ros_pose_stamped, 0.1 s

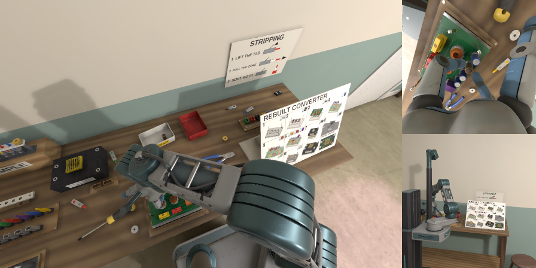R -128 409 80, 0 0 -100, 18 98 0, 26, tips 0 -23 157, 124 0 138, 0 23 157, -124 0 138. Base. Head 70 58. Camera -36 228 693, 18 50 -85, 94 -34 0
pose: {position: {x: -0.1282, y: 0.4090, z: 0.0804}, orientation: {x: 0.091, y: 0.996, z: -0.001, w: 0.000}}
gripper: {position: 0.0264}
thumb: {thumb_x: 0.0000, thumb_y: -0.0227, thumb_z: 0.1571}
index: {index_x: 0.1241, index_y: 0.0000, index_z: 0.1380}
middle: {middle_x: 0.0000, middle_y: 0.0226, middle_z: 0.1574}
ring: {ring_x: -0.1237, ring_y: 0.0000, ring_z: 0.1385}
base: {forward: 0.0000, left: 0.0000, turn_left: 0.000}
head: {pan: 1.220, tilt: 1.012}

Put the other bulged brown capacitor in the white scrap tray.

pose: {position: {x: -0.1282, y: 0.4092, z: 0.0772}, orientation: {x: 0.091, y: 0.996, z: 0.000, w: 0.000}}
gripper: {position: 0.0267}
thumb: {thumb_x: 0.0000, thumb_y: -0.0221, thumb_z: 0.1571}
index: {index_x: 0.1235, index_y: 0.0000, index_z: 0.1381}
middle: {middle_x: 0.0000, middle_y: 0.0230, middle_z: 0.1575}
ring: {ring_x: -0.1228, ring_y: 0.0000, ring_z: 0.1382}
base: {forward: 0.0001, left: 0.0000, turn_left: 0.000}
head: {pan: 1.219, tilt: 1.012}
